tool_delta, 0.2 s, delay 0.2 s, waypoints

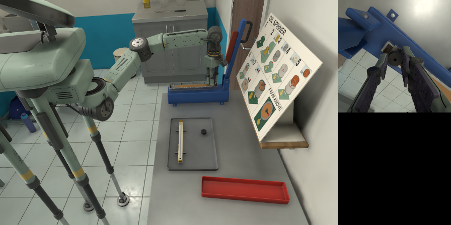R 183 656 1051, 0 100 0, -80 0 -59, 23. Base. Camera 778, -5 63 77, 100 8 0

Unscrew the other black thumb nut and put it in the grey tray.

R500501500500500470509 B500500500
